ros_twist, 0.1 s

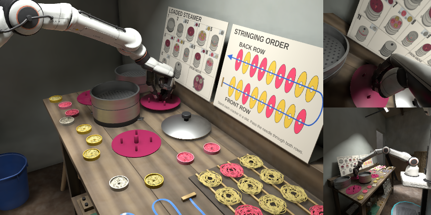R 902 33 47, 0 1 -100, 94 -34 0, 5, tips 22 51 176, 34 77 178, 9 78 178, -14 59 82, -31 59 74. Base. Camera 97 -898 613, 59 67 -45, 75 -66 -1

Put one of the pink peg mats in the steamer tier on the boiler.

twist: {linear: {x: -0.002, y: -0.003, z: 0.228}, angular: {x: -0.01, y: 0.07, z: -0.42}}
gripper: {position: 0.000}
thumb: {thumb_x: 0.000, thumb_y: 0.011, thumb_z: 0.000}
index: {index_x: 0.000, index_y: 0.000, index_z: 0.000}
middle: {middle_x: 0.003, middle_y: -0.010, middle_z: -0.008}
ring: {ring_x: -0.009, ring_y: 0.017, ring_z: -0.013}
little: {little_x: 0.000, little_y: 0.000, little_z: 0.000}
cmd_vel: {linear: {x: 0.000, y: 0.000}, angular: {z: 0.00}}
